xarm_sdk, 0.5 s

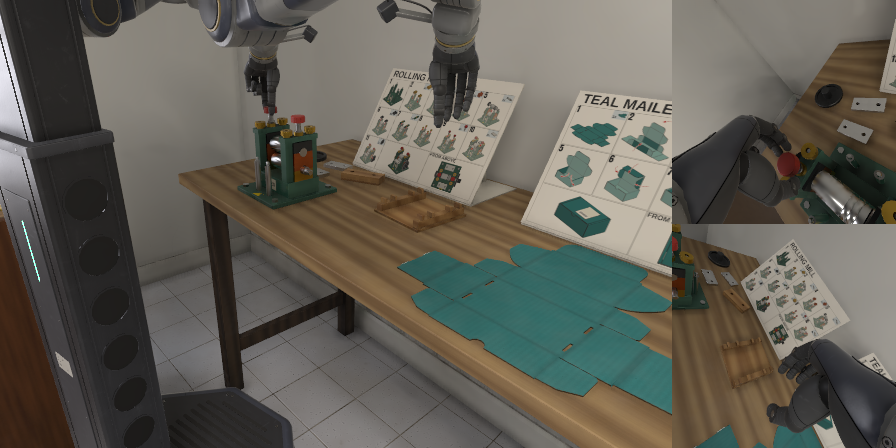R 375 -373 247, 0 0 -100, 94 35 0, 44, tips 15 17 124, 22 76 126, 4 76 126, -13 76 121, -27 78 109. L 439 98 201, 1 0 -100, -65 -76 -1, 36, tips 15 -21 124, 23 -73 126, 6 -73 126, -10 -40 66, -22 -39 59. Base. Camera -405 -717 411, 74 54 -41, 59 -81 0
right.set_servo_cartesian([374.9, -373.4, 247.1, 180.0, 0.1, 110.5])
right.set_gripper_position(386)
right.move_thumb(15.0, 17.5, 124.2)
right.move_index(21.5, 76.0, 125.7)
right.move_middle(4.1, 76.1, 125.7)
right.move_ring(-12.7, 76.3, 121.2)
right.move_little(-27.4, 78.3, 109.0)
left.set_servo_cartesian([438.7, 97.6, 201.1, -179.7, -0.1, -40.5])
left.set_gripper_position(322)
left.move_thumb(15.0, -21.2, 124.2)
left.move_index(23.4, -72.5, 125.5)
left.move_middle(5.9, -72.6, 125.5)
left.move_ring(-10.0, -40.3, 66.0)
left.move_little(-21.6, -38.9, 59.4)
base.move(0.0, 0.0, 0.0)

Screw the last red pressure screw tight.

right.set_servo_cartesian([374.8, -373.8, 247.0, 180.0, 0.1, 110.5])
right.move_thumb(15.2, 17.3, 124.2)
right.move_index(21.5, 76.7, 125.6)
right.move_middle(4.2, 76.2, 125.7)
right.move_little(-27.4, 78.4, 109.0)
left.set_servo_cartesian([438.5, 97.1, 201.0, -179.7, 0.0, -40.6])
left.set_gripper_position(102)
left.move_thumb(15.2, -26.4, 124.3)
left.move_index(23.6, -65.4, 124.8)
left.move_middle(5.9, -65.0, 125.6)
left.move_ring(-10.0, -40.4, 66.1)
left.move_little(-21.4, -38.8, 59.4)
base.move(0.0, -0.1, 0.0)
